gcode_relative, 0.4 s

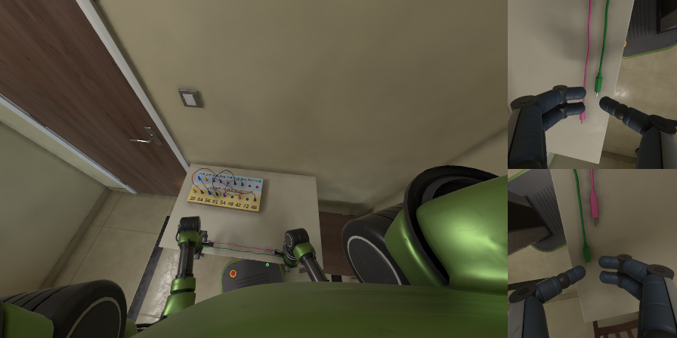R 151 -193 47, 14 -3 -99, 93 -34 14, 17, tips 0 -17 129, 12 16 131, -12 16 131. L 295 212 50, 14 -7 -99, -93 33 -15, 17, tips 0 18 129, 12 -17 131, -12 -16 131. Base. Camera 98 -15 1002, 52 -12 -84, -22 -98 0

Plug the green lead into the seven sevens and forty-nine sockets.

T1 G91 G1 X-0.5 Y-0.5 Z-1.2
T2 G91 G1 X-0.2 Y1.1 Z-1.8 A0.0 B0.0 C0.0 S17.3
